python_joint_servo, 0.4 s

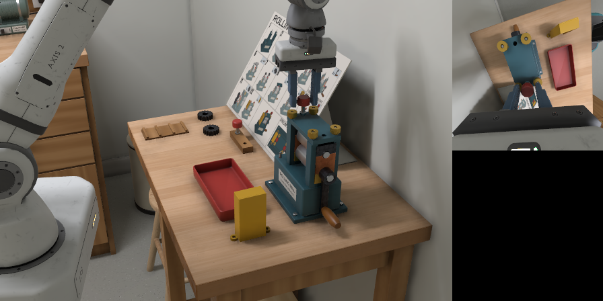R joints -24 31 84 0 65 110, 602 238 1075, 0 -1 -100, -100 -8 0, 32. Torso joints 528. Base. Camera 396 -794 1551, 4 87 -49, 100 -6 -3
arm.servo_j([-0.416, 0.548, 1.458, -0.006, 1.136, 1.913])
arm.gripper.move(0.032)
torso.move(0.528)
base.move(0.000, 0.000, 0.000)

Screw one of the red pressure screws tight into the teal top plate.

arm.servo_j([-0.416, 0.545, 1.462, -0.004, 1.129, 0.904])
